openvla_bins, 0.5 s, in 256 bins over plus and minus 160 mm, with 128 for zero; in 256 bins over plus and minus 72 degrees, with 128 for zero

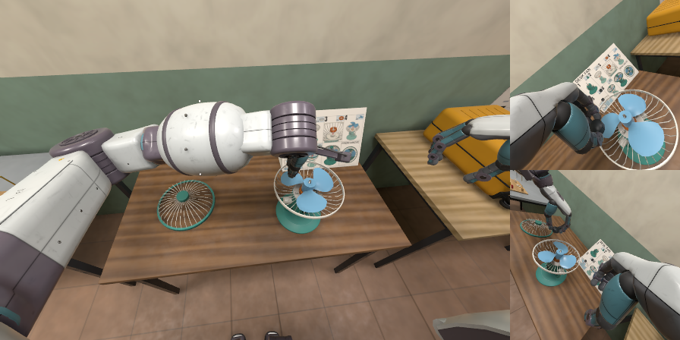R 487 -9 447, -1 64 77, -55 -64 53, 54, tips 21 21 153, 34 95 155, 9 95 154. L 116 -8 559, 0 63 77, -26 75 -61, 22, tips 21 -36 153, 34 -80 155, 8 -77 154. Camera 760, 0 -64 -77

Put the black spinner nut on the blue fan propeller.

128 128 128 128 128 128 116 128 128 128 128 128 128 128 128 128 179 139 160 128 128 128 16 128 128 128 128 128 128 128 128 128
